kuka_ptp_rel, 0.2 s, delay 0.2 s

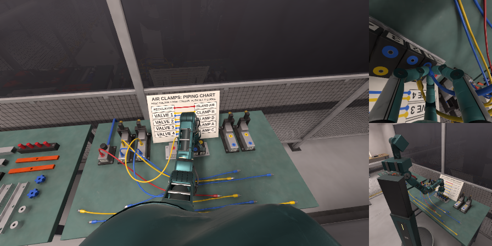R joints 40 29 79 -14 -102 -113, 441 -258 80, 16 39 -91, 32 85 42, 5, tips 0 -12 150, 10 6 152, -8 4 152. Torso joints 770. Base. Head -34 51. Camera 89 -41 809, 52 -35 -77, -56 -83 0

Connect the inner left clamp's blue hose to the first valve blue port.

PTP_REL {A1 0.03, A2 0.10, A3 0.93, A4 -0.06, A5 -0.91, A6 -0.27}
GRIP(36.3)
